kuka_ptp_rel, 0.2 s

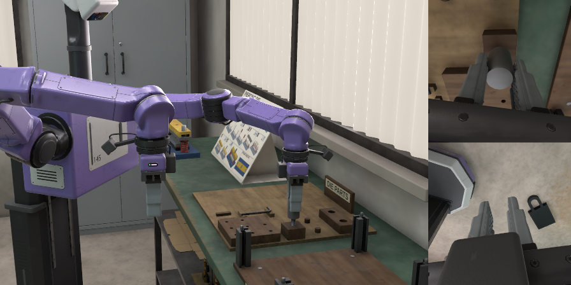R joints 165 50 19 110 -26 -94 26, 450 -330 987, 0 0 -100, 50 -87 0, 22. L joints 96 7 80 44 67 106 28, 647 75 880, 0 0 -100, 43 -90 0, 31. Torso joints 653. Base. Camera 977 -1280 1404, -37 90 -25, 92 38 0

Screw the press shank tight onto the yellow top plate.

R: PTP_REL {A1 -0.05, A2 -0.11, A3 0.07, A4 0.00, A5 0.05, A6 0.02, A7 0.05}
L: PTP_REL {A1 2.13, A2 2.85, A3 0.06, A4 3.98, A5 0.13, A6 1.59, A7 0.77}
L: GRIP(0.0)
